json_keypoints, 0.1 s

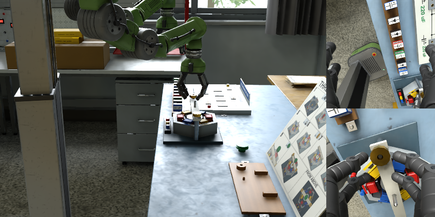R 431 119 121, 0 0 -100, 90 -44 0, 35, tips 18 -25 147, 18 26 147, -18 25 146, -18 -25 146. L 390 442 241, 0 0 -100, 88 -48 0, 126, tips 18 74 147, 18 -74 147, -18 -74 147, -18 74 147. Base. Camera 66 -1301 574, 16 93 -33, 98 -17 0
{"right": {"points": [431.9, 119.2, 240.8, 406.7, 131.1, 120.9, 456.2, 107.1, 120.7], "thumb": [18.0, -25.3, 147.0], "index": [18.4, 25.7, 146.6], "middle": [-18.4, 25.2, 146.4], "ring": [-18.4, -24.7, 146.1]}, "left": {"points": [390.3, 442.3, 360.9, 454.3, 407.4, 240.8, 326.0, 477.2, 241.0], "thumb": [18.4, 74.0, 146.6], "index": [18.4, -74.1, 146.5], "middle": [-18.4, -74.1, 146.5], "ring": [-18.4, 74.1, 146.5]}, "base": [0.0, 0.0, 0.000]}

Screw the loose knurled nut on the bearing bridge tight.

{"right": {"points": [435.8, 117.7, 240.4, 409.0, 124.5, 120.5, 461.9, 111.2, 120.3], "thumb": [18.0, -26.0, 146.5], "index": [18.4, 25.7, 146.7], "middle": [-18.4, 24.4, 146.3], "ring": [-18.4, -24.3, 146.1]}, "left": {"points": [390.3, 442.4, 360.9, 454.3, 407.4, 240.8, 326.0, 477.3, 241.0]}, "base": [0.0, -0.1, 0.000]}
